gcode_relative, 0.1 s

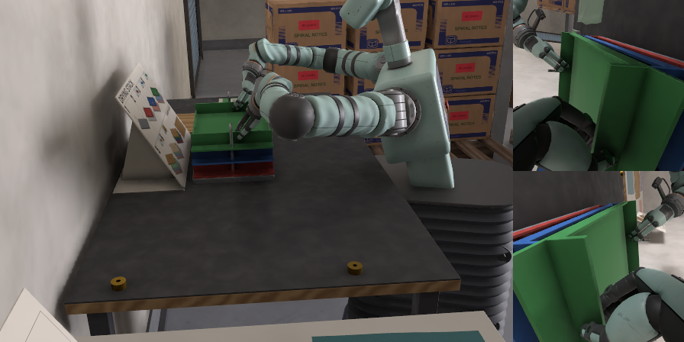R 603 -125 939, 55 19 -81, -33 94 0, 1, tips 13 32 103, 18 45 104, 4 46 103. L 503 153 939, 55 19 -81, -33 94 -1, 1, tips 14 -33 103, 17 -46 104, 4 -47 103. Base. Camera 44 1509 1444, 27 -88 -39, -96 -28 -3

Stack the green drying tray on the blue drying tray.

T1 G91 G1 X0.0 Y0.0 Z0.0 A0.0 B0.0 C0.0 S1.8
T1 M100 (index) 0.5 1.2 0.2
T1 M100 (middle) 0.5 1.1 0.2
T2 G91 G1 X0.0 Y0.0 Z0.0 A0.0 B0.0 C0.0 S2.0
T2 M100 (index) -0.7 -1.3 0.0
